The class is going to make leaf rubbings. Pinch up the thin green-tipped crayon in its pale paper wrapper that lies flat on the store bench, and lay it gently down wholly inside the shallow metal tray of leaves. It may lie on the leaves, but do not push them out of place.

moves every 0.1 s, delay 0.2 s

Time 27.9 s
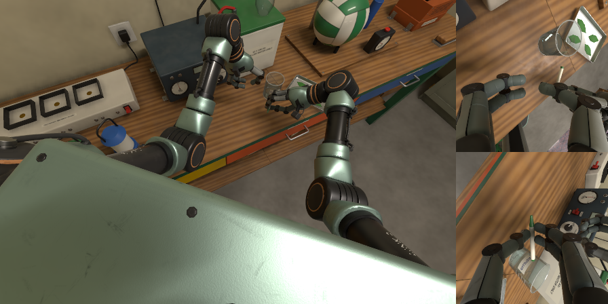C565 R541644364436571529433430524004t500489646i512511647m488510647e559611269 L513632378536592512592466481018t500518629i512483631m488483631e467610302

R527495503492518498500 L487495493
R527496506492518498500 L492497494
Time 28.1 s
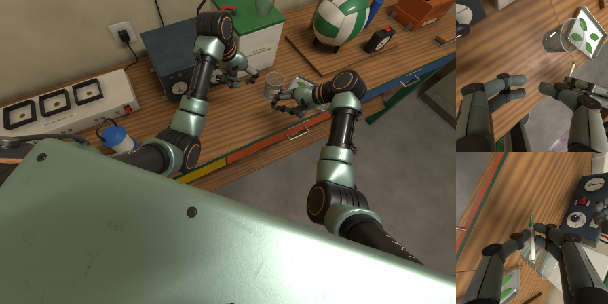C565 R546643364442575532435434537004t500489646i512511647m488510647e560611269 L509630376537592512592466481018t500518629i512483631m488483631e465611301

R527498508493518498500 L497498497
R527499511494519498500
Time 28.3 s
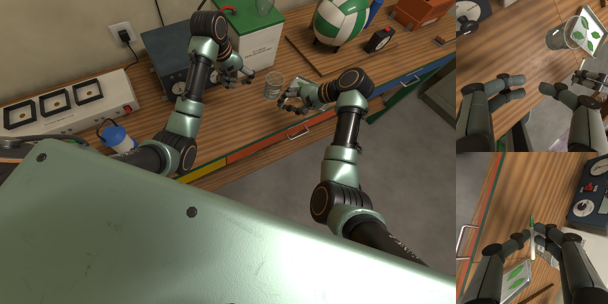C565 R552642365447577535440437549004t500489646i512511647m488510647e562611269 L507629375536592512592466481018t500518629i512483631m488483631e463612301

R526501512494519498500
R526501514494519498500
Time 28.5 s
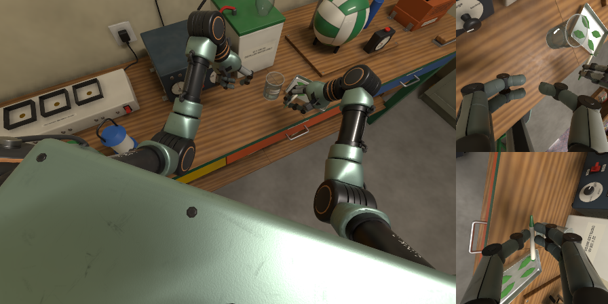C565 R559642368454580538448441562004t500489646i512511647m488510647e564610270 L507629375536592512592466481018t500518629i512483631m488483631e463612301

R524502515495519499500
R523502516496519499500
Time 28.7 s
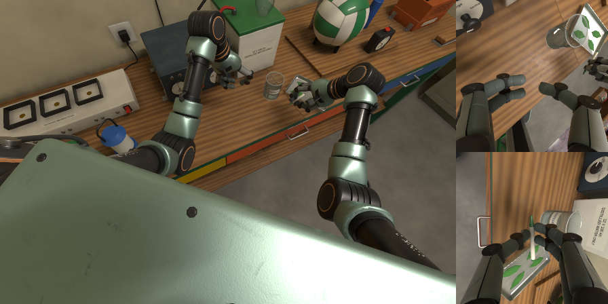C565 R563642370459582540454444569004t500489646i512511647m488510647e566608272 L507629375536592512592466481018t500518629i512483631m488483631e463612301

R522504517497519499500
R521505518497519499500
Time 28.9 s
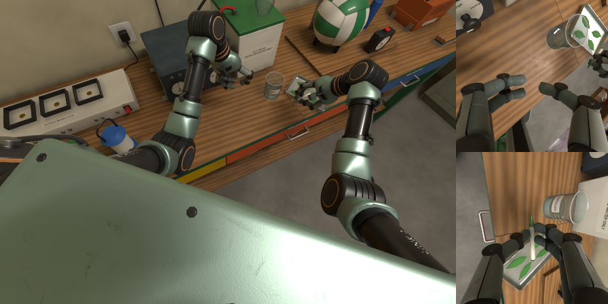C565 R568643374465584542464447576004t500489646i512511647m488510647e567606274 L507629375536592511592466481018t500518629i512483631m488483631e463612301

R520506518497519499500
R518507518498520499500
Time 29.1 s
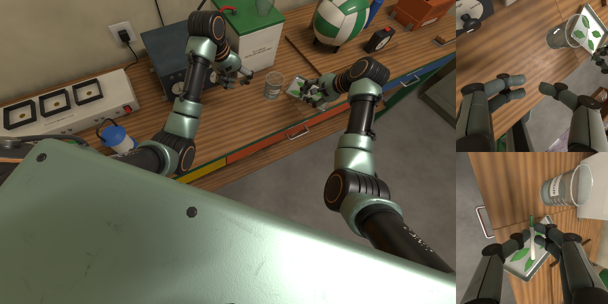C565 R574645379473585544477450583004t500489646i512511647m488510647e568604276 L507629375536592512592466481018t500518629i512483631m488483631e463612301

R516508518499520500500
R514509518499520500500
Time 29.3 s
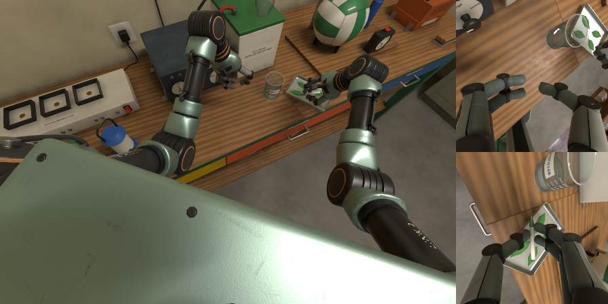C565 R577646382478586545485451586004t500489646i512511647m488510647e569601279 L507629375536592512592466481018t500518629i512483631m488483631e463612301

R512510518500520500500
R509510516500518500500
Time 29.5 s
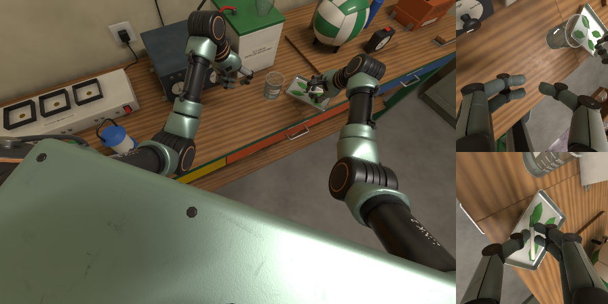C565 R581649387486587548501452588004t500489646i512511647m488510647e569598281 L507629375536592512592466481018t500518629i512483631m488483631e463612301

R506509512501515500500
R504506508501511500500
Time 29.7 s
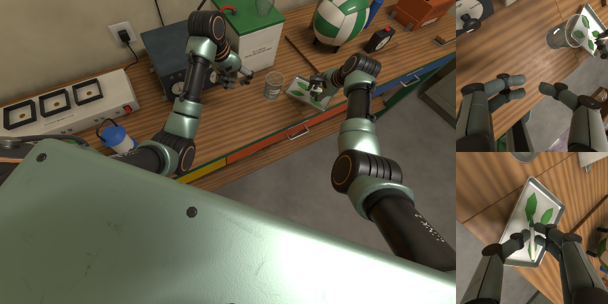C565 R583651390491587549510452587004t500489646i512511647m488510647e569595284 L507629375536592512592466481018t500518629i512483631m488483631e463612301

R501504504501508500500
R501500501
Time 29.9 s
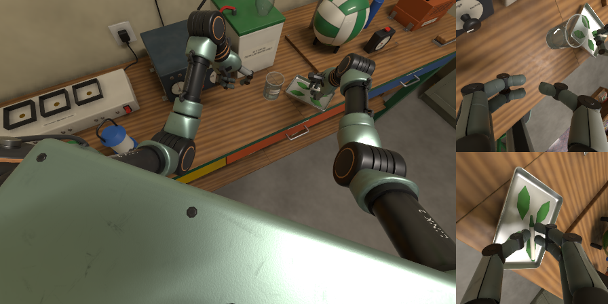C565 R584653392495587550519452586004t500489646i512511647m488510647e569592286 L507629375536592511592466481018t500518629i512483631m488483631e463612301

R500499499
hold
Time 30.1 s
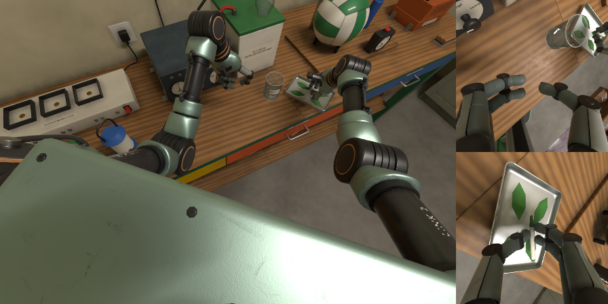C565 R585653393498586550523452584004t500489646i512511647m488510647e569592286 L507629375536592511592466481018t500518629i512483631m488483631e463612301

hold
hold
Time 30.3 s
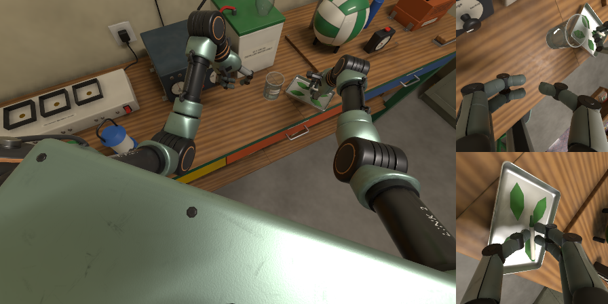C565 R585653393498586550523451584004t500489646i512511647m488510647e569591287 L507629375536592511592466481018t500518629i512483631m488483631e463612301

R500501499500501500500
R501503499
R500504499
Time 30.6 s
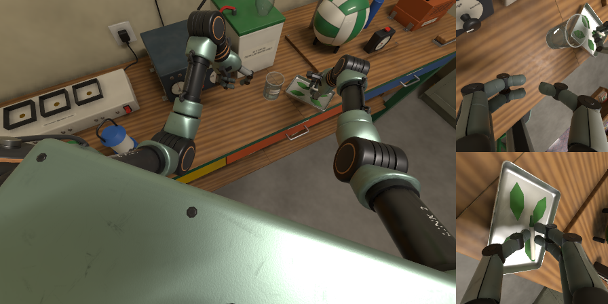C565 R585654394498587550524452584004t500489646i512511647m488510647e569591287 L507629375536592511592466481018t500518629i512483631m488483631e463612301

R500505499
R500504499
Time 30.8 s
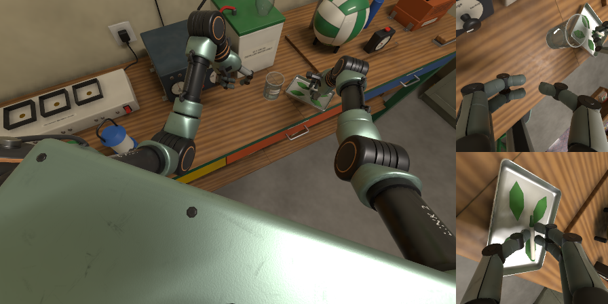C565 R585655394498587550524452584004t500489646i512511647m488510647e569590287 L507629375536592511592466481018t500518629i512483631m488483631e463612301

R500503498
R499503497
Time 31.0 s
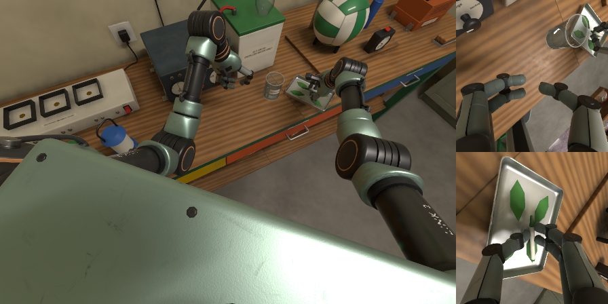C565 R585657394498586550524452584004t500489646i512511647m488510647e570589288 L507629375536592511592466481018t500518629i512483631m488483631e463612301

R499503498
R500502498
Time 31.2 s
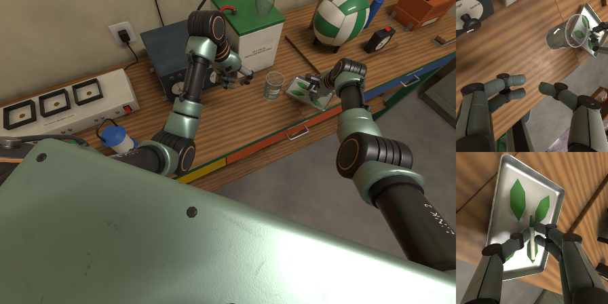C565 R585657394498587550524452584004t500489646i512511647m488510647e570589288 L507629375536592511592466481018t500518629i512483631m488483631e463612301

R500502498
R500498498
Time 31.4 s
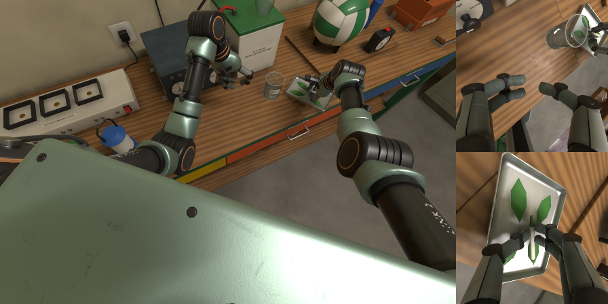C565 R585658394498586550524451584004t500490645i512511647m488510647e570588289 L507629375536592512592466481018t500518629i512483631m488483631e463612301

Rt500503499i500495498m500496498
hold
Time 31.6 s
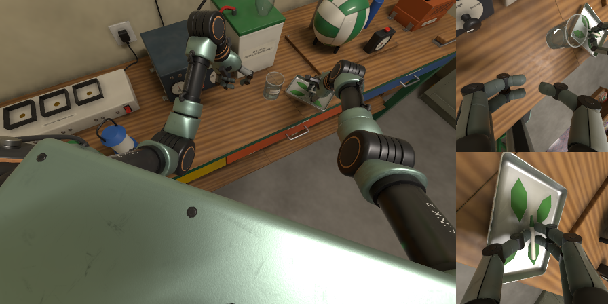C565 R585658394498586550524452584004t500490645i512511647m488511647e570588289 L507629375536592512592466481018t500518629i512483631m488483631e463612301

hold
hold
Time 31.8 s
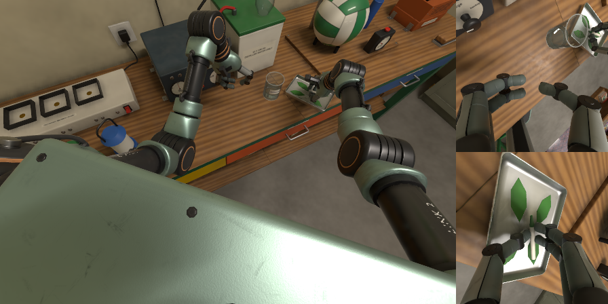C565 R585658394498587550524452584004t500490645i512511647m488511646e570588288 L507629375536592511592466481018t500518629i512483631m488483631e463612301

hold
Ri500496498m500497499
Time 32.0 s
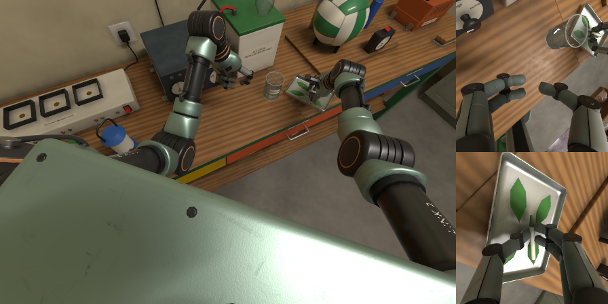C565 R585658394498586550524452584004t500490645i512511647m488511646e570588289 L507629375536592512592466481018t500518629i512483631m488483631e463612301

Rt500501499i500498499m500499499
Rt500499500i500501500m500501500
R499498497t500498500i500502500m500502500
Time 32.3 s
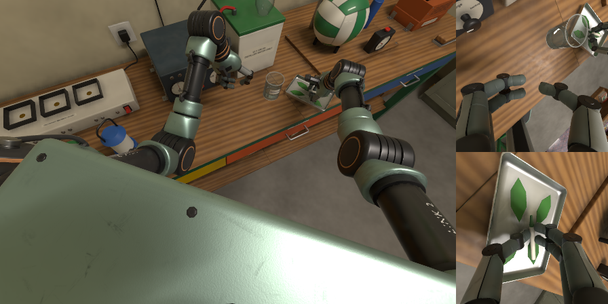C565 R585658394498586550524452584005t500489645i512511647m488511647e570588289 L507629375536592511592466481018t500518629i512483631m488483631e463612301

Rt500497500i500503500m500503500
Rt500497500i500503500m500503500
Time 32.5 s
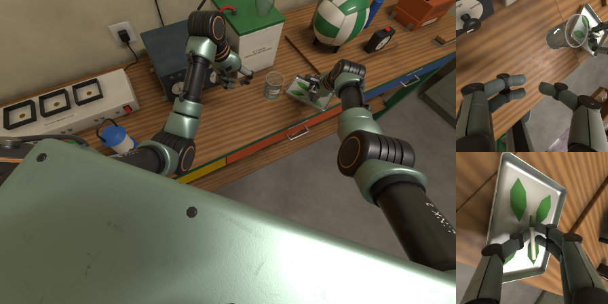C565 R585658394498586550524452584007t500488645i512512647m488512647e570589288 L507629375536592511592466481018t500518629i512483631m488483631e463612301

Rt500497500m500501500
hold
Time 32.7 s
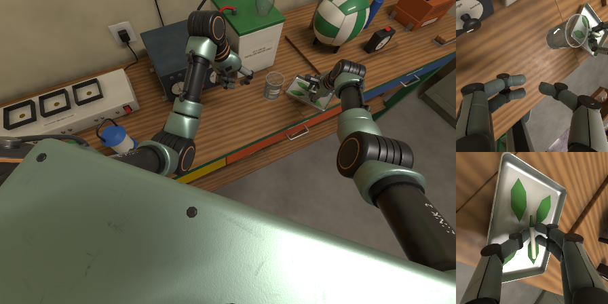C565 R585658394498586550524451584009t500487645i512513647m488513646e570589288 L507629375536592511592466481018t500518629i512483631m488483631e463612301

hold
R500498498t500497501
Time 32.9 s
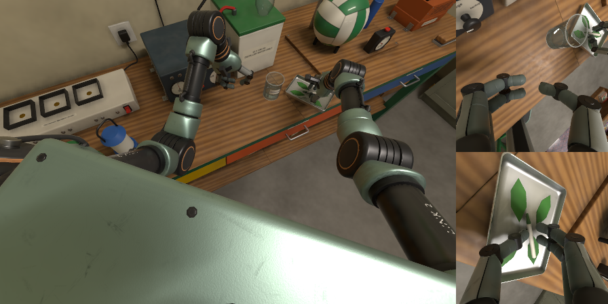C565 R585658394498586550524451584011t500486645i512515647m488514647e570589288 L507629375536592511592466481018t500518629i512483631m488483631e463612301

R500497498
R500495497
R499494496
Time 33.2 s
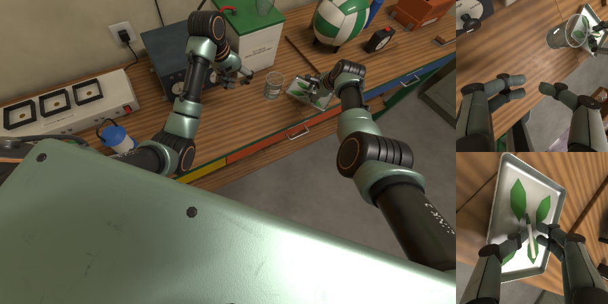C565 R585657394498586550524452584012t500486645i512515647m488514647e570589288 L507629375536592511592466481018t500518629i512483631m488483631e463612301

R499487494
R499480493500500500500m500501500
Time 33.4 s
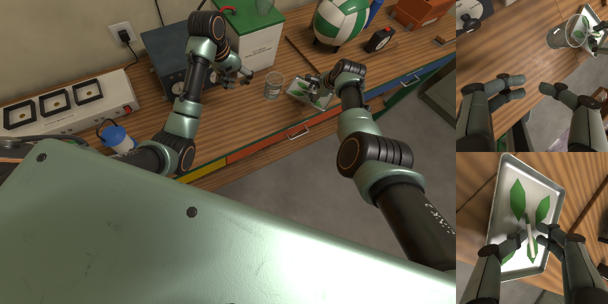C565 R585657394498587550524452584013t500484646i512515647m488514646e569590287 L507629375536592511592466481018t500518629i512483631m488483631e463612301

R498471488
R497465483
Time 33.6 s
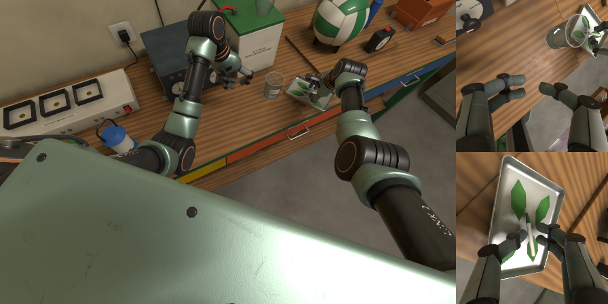C565 R585654393498586550524452584014t500484646i512515647m488514646e568593285 L507629375536592511592466481018t500518629i512483631m488483631e463612301

R497462476
R496461472
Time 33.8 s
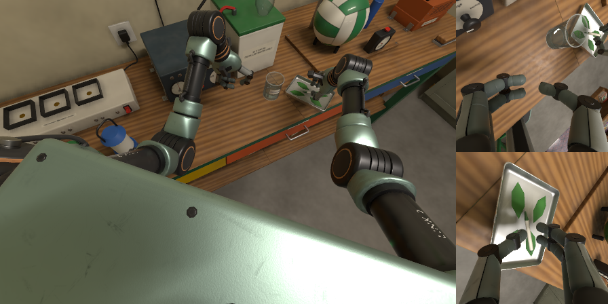C565 R585646389498587550524452584014t500484646i512515647m488515647e567598282 L507629375536592511592466481018t500518629i512483631m488483631e463612301

R496467472
R496474475
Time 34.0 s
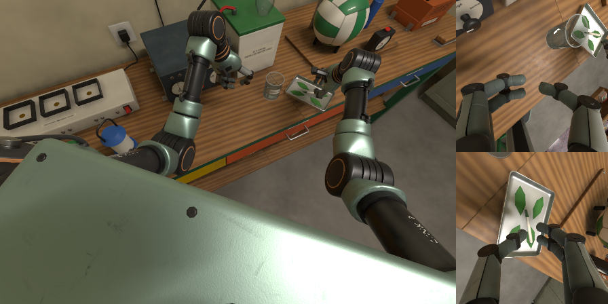C565 R584639384499586550524451584014t500484646i512515647m488515647e565602278 L507629375536592511592466481018t500518629i512483631m488483631e463612301

R497483481
R498489487
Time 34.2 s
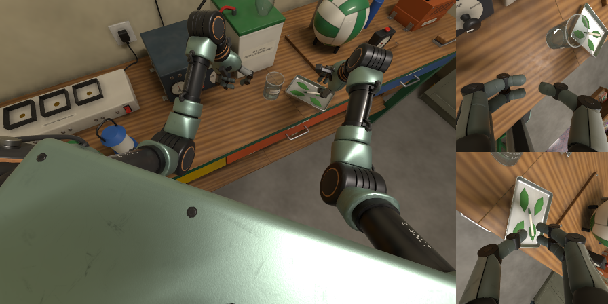C565 R584634380499586550524451584014t500484646i512515647m488515647e564605275 L507629375536592511592466481018t500518629i512483631m488483631e463612301

R499494492
hold
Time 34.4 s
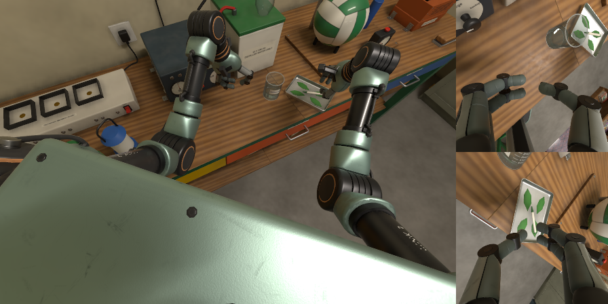C565 R583631376499586550524451584014t500484646i512515647m488515647e563607274 L507629375536592511592466481018t500518629i512483631m488483631e463612301

hold
hold
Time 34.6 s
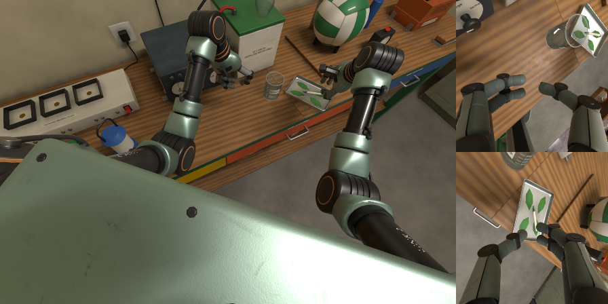C565 R583630375498587550524452584014t500484646i512515647m488515647e563607274 L507629375536592511592466481018t500518629i512483631m488483631e463612301

hold
hold
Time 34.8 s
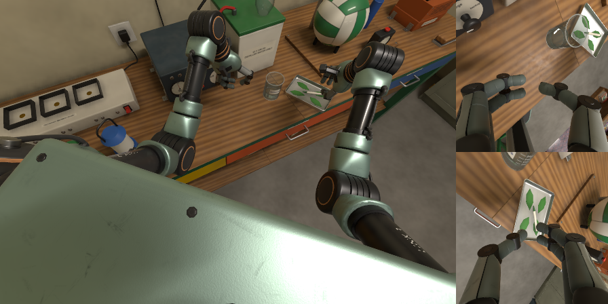C565 R583630375498587550524452584014t500484646i512515647m488515647e563607274 L507629375536592511592466481018t500518629i512483631m488483631e463612301

hold
hold
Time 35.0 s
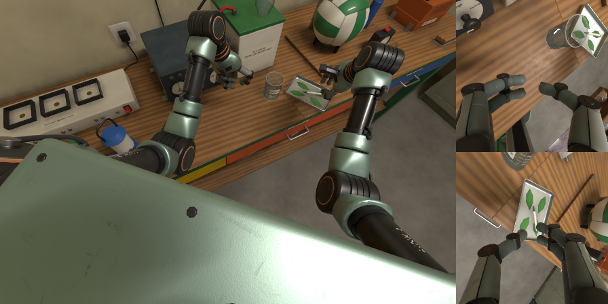C565 R583630375498587550524452584014t500484646i512515647m488515647e563607274 L507629375536592511592466481018t500518629i512483631m488483631e463612301

hold
hold
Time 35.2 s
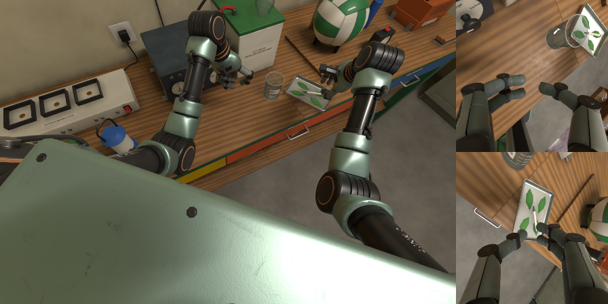C565 R583630375498587550524452584014t500484646i512515647m488515647e563607274 L507629375536592511592466481018t500518629i512483631m488483631e463612301

hold
hold
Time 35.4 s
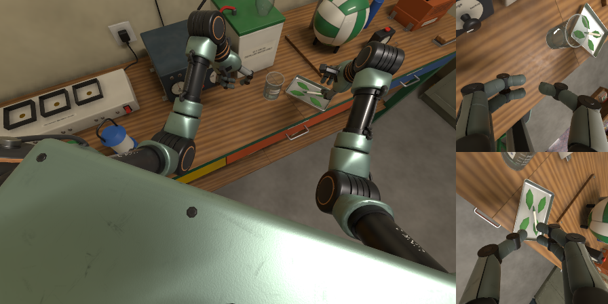C565 R583630375498587550524452584014t500484646i512515647m488515647e563607274 L507629375536592511592466481018t500518629i512483631m488483631e463612301

done
